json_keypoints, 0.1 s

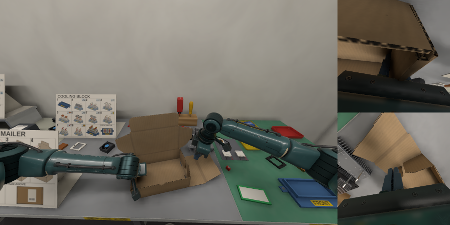R 475 -128 99, 8 16 -98, -96 29 -4, 2. L 436 165 24, 44 16 -89, -20 98 8, 18. Base. Camera 118 0 544, 86 1 -50, 1 -100 0
{"right": {"points": [464.8, -146.7, 217.2, 485.5, -131.1, 99.5, 464.2, -124.7, 98.7]}, "left": {"points": [383.1, 146.1, 129.8, 431.9, 183.7, 25.1, 439.3, 147.0, 22.1]}, "base": [0.0, 0.0, 0.000]}

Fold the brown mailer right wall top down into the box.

{"right": {"points": [468.0, -179.9, 207.9, 494.4, -158.6, 92.3, 477.4, -148.1, 92.1]}, "left": {"points": [382.1, 149.2, 116.6, 432.8, 187.5, 13.1, 440.1, 151.0, 9.9]}, "base": [-0.1, 0.0, 0.000]}
